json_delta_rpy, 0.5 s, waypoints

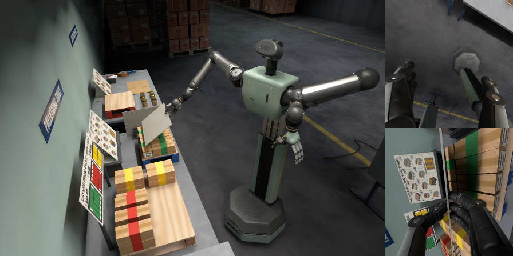R 412 -682 372, 71 -31 -63, -57 26 -78, 0, tips 0 -9 144, 23 6 146, 0 6 146, -23 6 146. L 332 353 551, 0 0 -100, 0 -100 0, 126, tips 0 76 145, 23 -74 147, 0 -74 147, -23 -74 147. Base. Camera 1293 845 1364, -50 -67 -55, -79 61 -3

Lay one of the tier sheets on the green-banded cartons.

{"right": {"position": {"x": 18.1, "y": -4.1, "z": -10.3}, "rotation": {"roll": -1.2, "pitch": -2.6, "yaw": 3.6}, "thumb": {"thumb_x": 0.0, "thumb_y": 22.7, "thumb_z": -13.2}, "index": {"index_x": 0.0, "index_y": -11.7, "index_z": -6.1}, "middle": {"middle_x": 0.0, "middle_y": -13.9, "middle_z": -6.3}, "ring": {"ring_x": 0.0, "ring_y": -11.7, "ring_z": -5.8}}, "left": {"position": {"x": -0.4, "y": 0.0, "z": 0.0}}}
